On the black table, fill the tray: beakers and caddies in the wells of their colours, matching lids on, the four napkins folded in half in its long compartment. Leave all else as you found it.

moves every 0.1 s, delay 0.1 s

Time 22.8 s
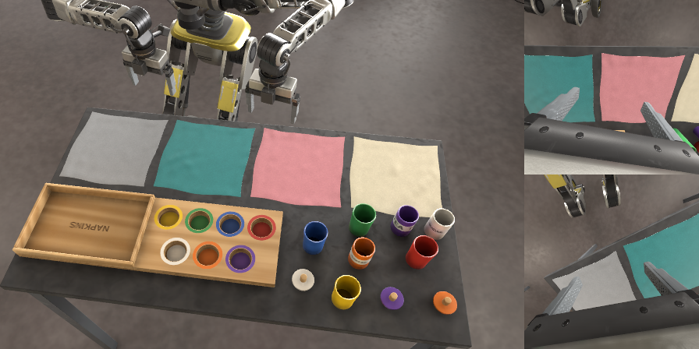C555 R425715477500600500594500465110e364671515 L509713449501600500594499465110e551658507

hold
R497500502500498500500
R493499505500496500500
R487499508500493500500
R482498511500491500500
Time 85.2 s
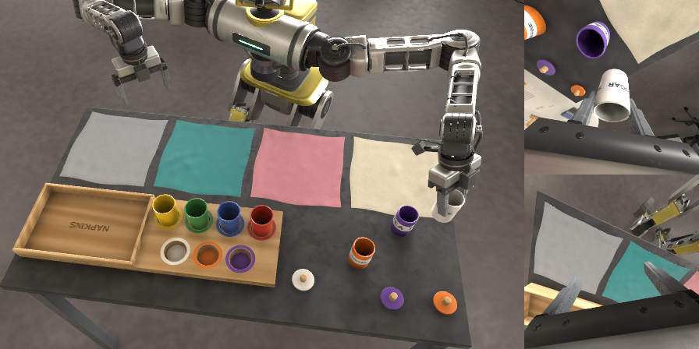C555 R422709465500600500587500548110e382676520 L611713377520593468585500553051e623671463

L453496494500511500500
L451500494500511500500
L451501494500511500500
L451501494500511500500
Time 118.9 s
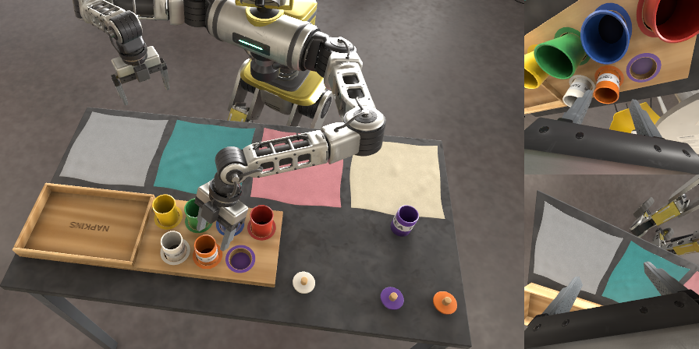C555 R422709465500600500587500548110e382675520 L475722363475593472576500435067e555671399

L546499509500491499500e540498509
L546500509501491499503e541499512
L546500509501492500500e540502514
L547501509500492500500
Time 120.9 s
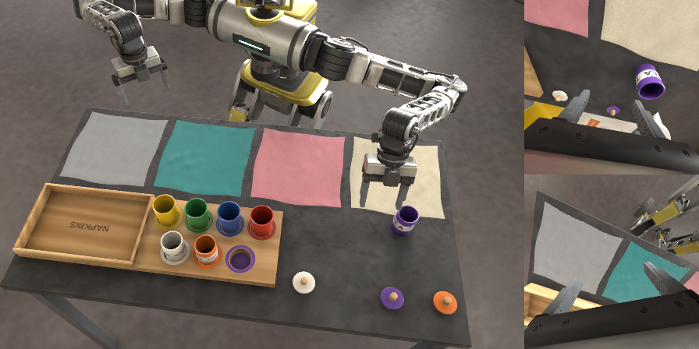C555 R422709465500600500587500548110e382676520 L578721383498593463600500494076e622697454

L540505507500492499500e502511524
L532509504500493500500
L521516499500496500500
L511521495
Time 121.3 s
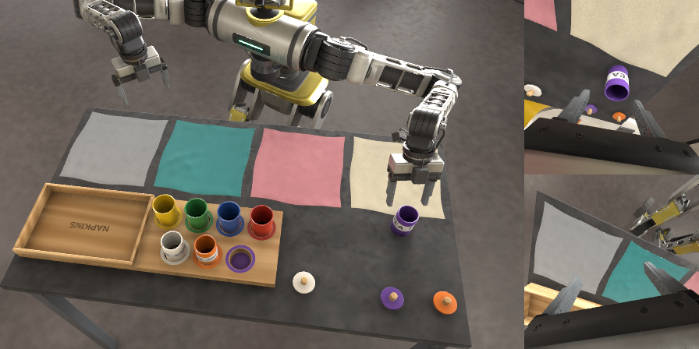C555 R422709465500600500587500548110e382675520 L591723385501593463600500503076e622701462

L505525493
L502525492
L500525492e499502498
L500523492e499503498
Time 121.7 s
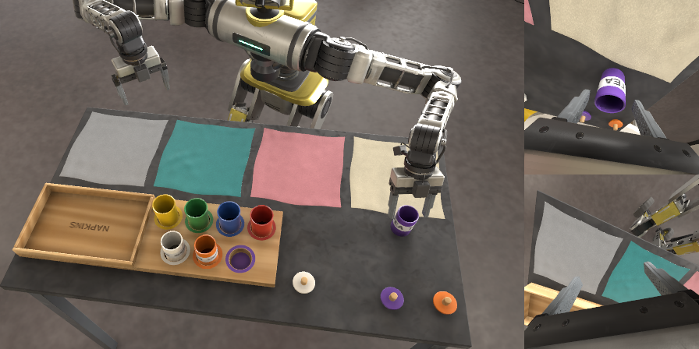C555 R422709465500600500587500548110e382676520 L593735381501593463600500504076e622701464

L501518493500499500500e499501497
L500512496
L500507498
hold
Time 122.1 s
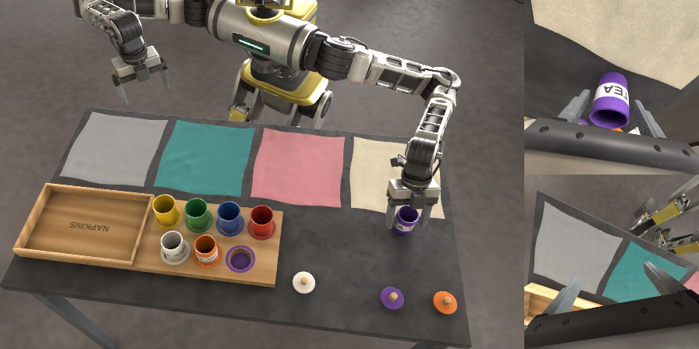C555 R422709465500600500587500548110e382675520 L593741379502593463600500504076e622702464

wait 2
L500499500500500500488
hold
L500500500
hold
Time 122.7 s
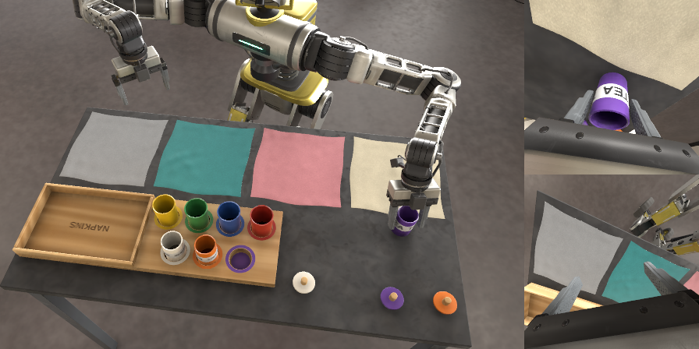C555 R422709465500600500587500548110e382675520 L593741379502593463600500505064e622702464

L500500500500500500487
hold
L500500500500500500497
hold
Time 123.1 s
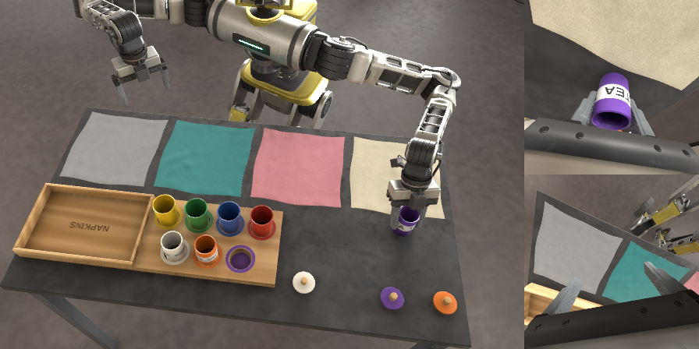C555 R422709465500600500587500548110e382675520 L593741379502593463600500504051e622702464

hold
L500500500500500500496
L500500500500500500509
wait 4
L500500500500500500490
hold
hold
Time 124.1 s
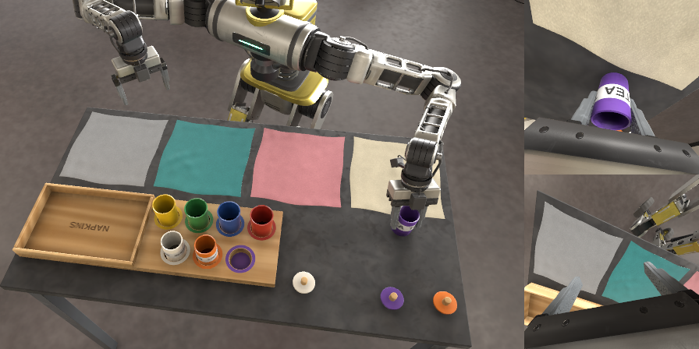C555 R422709465500600500587500548110e382675520 L593741379502593463600500504051e622702464

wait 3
L500493500
L499484499
L494476498500501500500
L487473495500502500500
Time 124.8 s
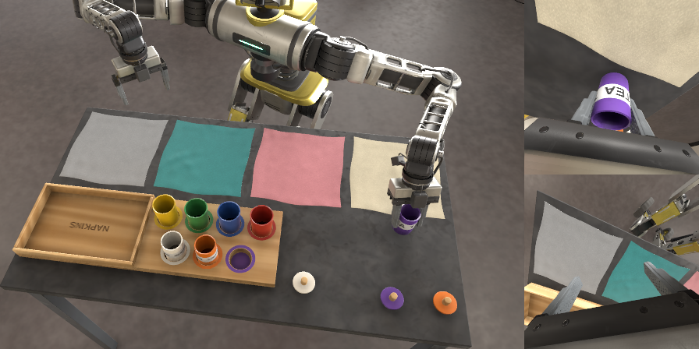C555 R422709465500600500587500548110e382675520 L593738379501593463600500504051e622701463

L476479491500505500500e498494478
L466489488500508500500e496493473
L462496487500509500500
L461499486500509500500
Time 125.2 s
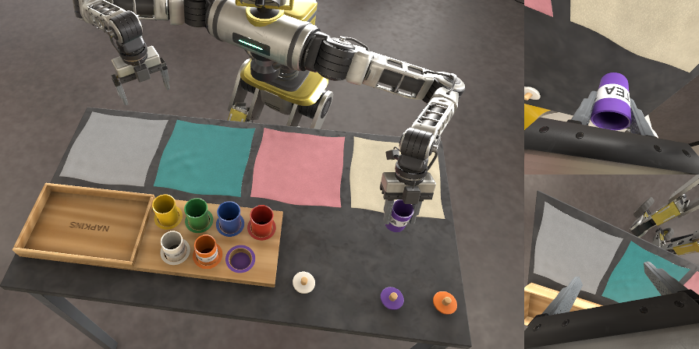C555 R422709465500600500587500548110e382675520 L583730375499593463600500497051e621698454

L461500487500509500500
L461500487500508500500
L461500486500508500500
L461500486500509501500
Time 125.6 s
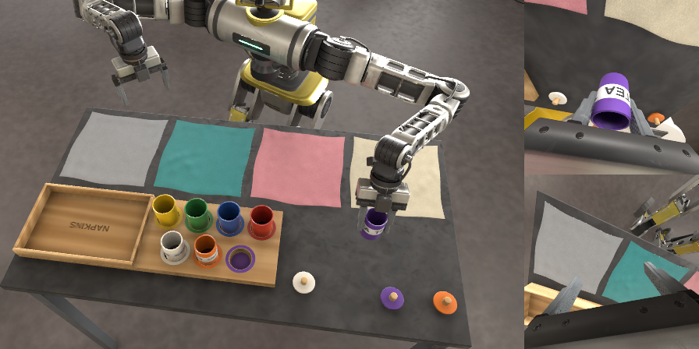C555 R422709465500600500587500548110e382675520 L566729370495593463599500484051e618691442

L461500486499509501500
L461499487499508500500
L461500487500508500500
L461500487500509500500
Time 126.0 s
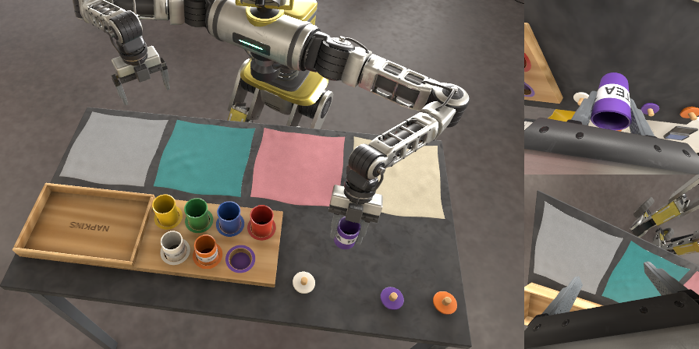C555 R422709465500600500587500548110e382675520 L547729363489593464596500471051e608682426

L461500487500509500500
L461499487500508501500
L461499487500508501500e473486477
L460499489499509500500e471486478
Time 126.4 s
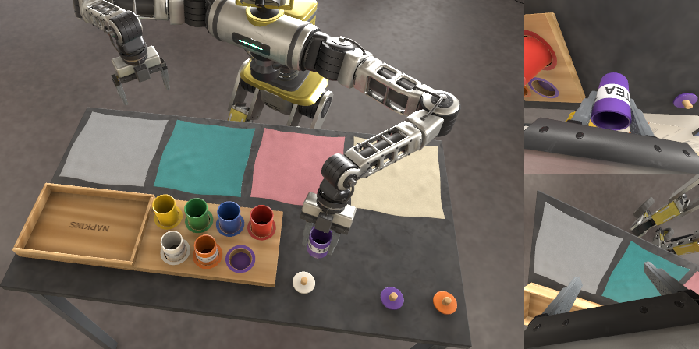C555 R422709465500600500587500548110e382675520 L530730358485593467591500459051e597677415

L458498491499509500500e470487480
L457499494500509500500e467491480
L455498497500509500500e467493482
L453499500500510501500e466493484
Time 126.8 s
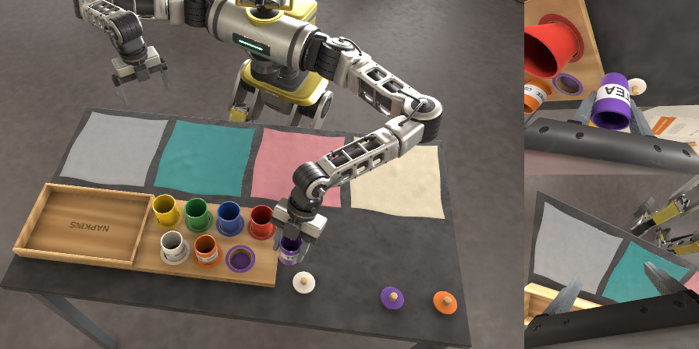C555 R422709465500600500587500548110e382676520 L514729355481593468586500448051e587673408

L453498502500510501500e466495486
L456499503500509500500
L464503502499508500500
L473507502499506501500
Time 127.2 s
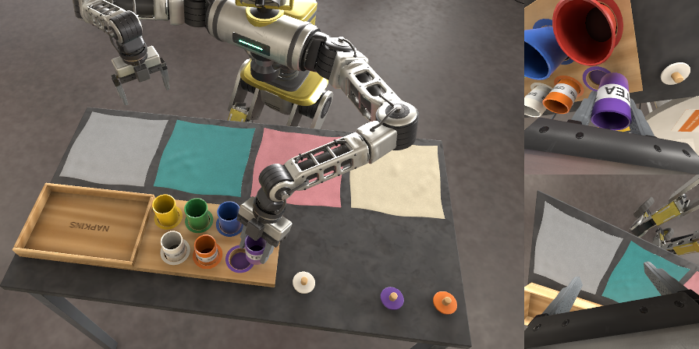C555 R422709465500600500587500548110e382675520 L494729355477593472577500437051e572671402

L484510501500503501500
L493510501500501500500
L499506500
hold
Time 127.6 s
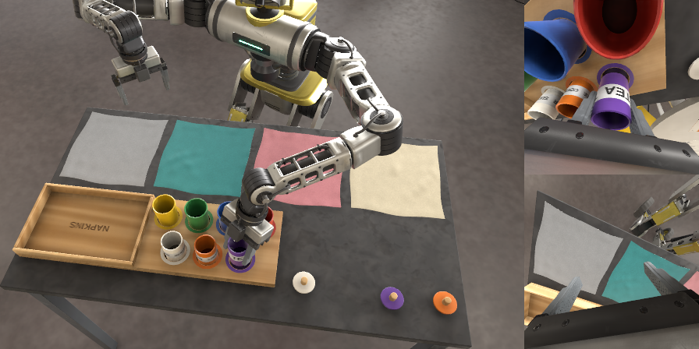C555 R422709465500600500587500548110e382675520 L486733356475593473574500432051e565672400

L501500500
L500500500
L500501500
L501504500
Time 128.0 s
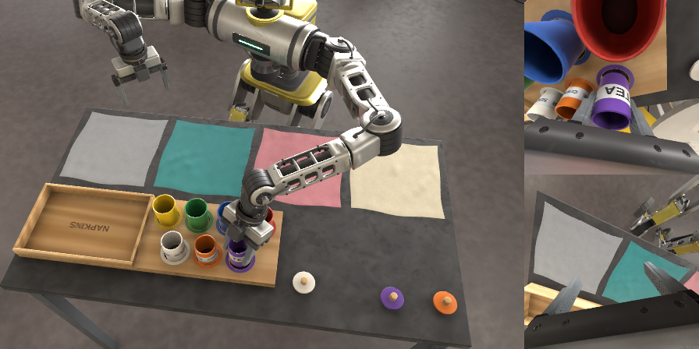C555 R422709465500600500587500548110e382675520 L486733356475593472574500432051e565673400

L501508500
L501510499
L500510499
L500509500
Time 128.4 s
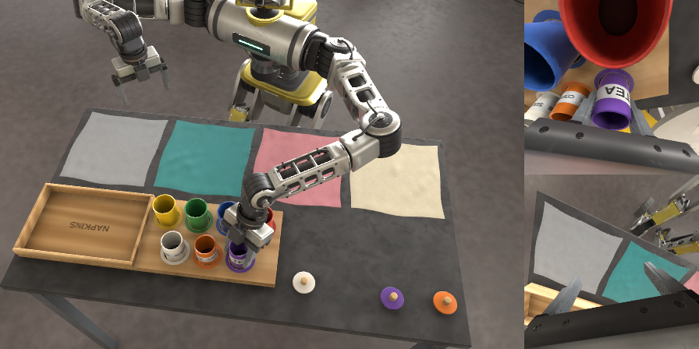C555 R422709465500600500587500548110e382675520 L487737356475593472574500432051e565674400

L500508501
hold
L500501500
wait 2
L500501500500500500515
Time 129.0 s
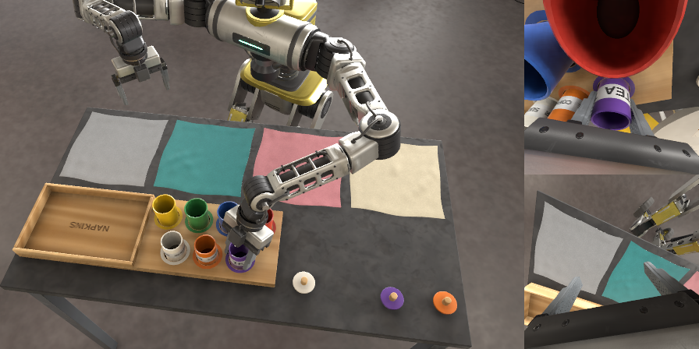C555 R422709465500600500587500548110e382675520 L487739356475593472574500432051e565675400

hold
hold
hold
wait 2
L501493501
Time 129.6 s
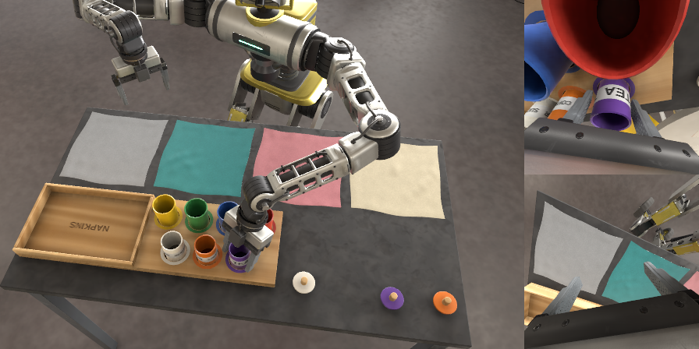C555 R422709465500600500587500548110e382675520 L487739356475593472573500432066e565675400

L502485502e503491502
L504476503e505488503
L506470504500499500497e507487504
L514468503500497500500
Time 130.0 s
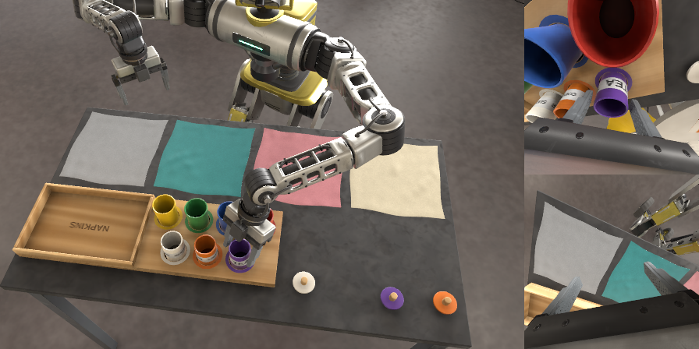C555 R422709465500600500587500548110e382675520 L488732357475593472574500432066e567672400

L525471499501494500493
L535483494501491500500
L542494489500488500494
L545500488500487500500
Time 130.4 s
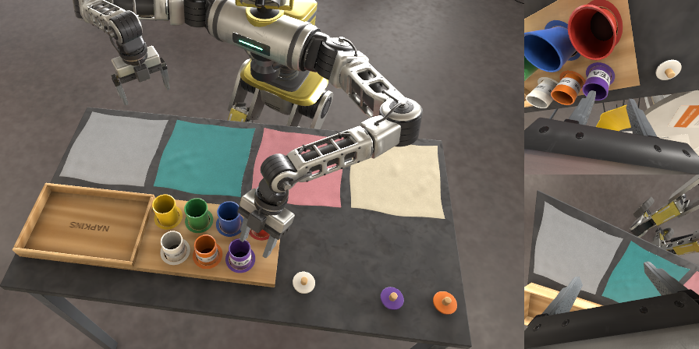C555 R422709465500600500587500548110e382675520 L500722356478593470580500441050e575669403

L546500488500486500494e526503512
L544501488500487500500e525503513
L541503489500488500496e521506511
L533508490500489500500e515507508
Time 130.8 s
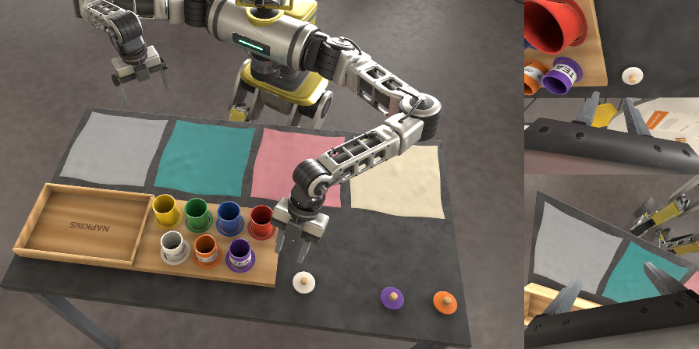C555 R422709465500600500587500548110e382675520 L521723350484593466591501460040e589672410

L523514491500492500500e508506504
L512520493
L504524494500499500500
L500525495
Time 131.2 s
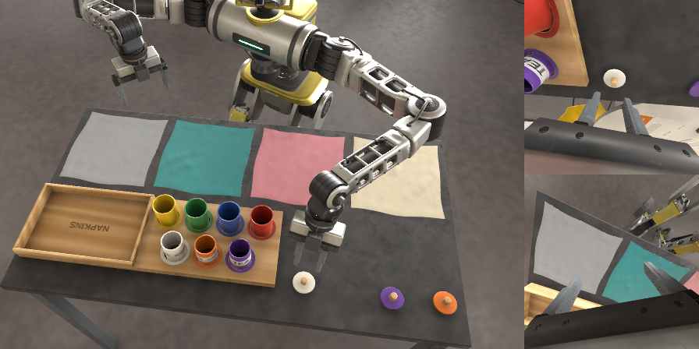C555 R422709465500600500587500548110e382675520 L527729347487593465594501466040e591674411

L499525495
L498525495
L498524495
L498519496
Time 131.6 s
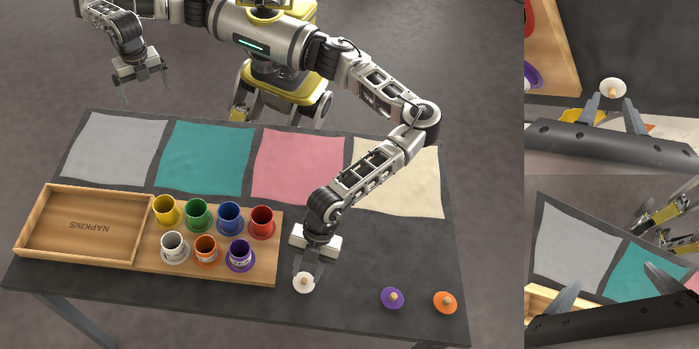C555 R422709465500600500587500548110e382675520 L527740344487593465594501466040e589677409

L499513498
hold
hold
L500500500
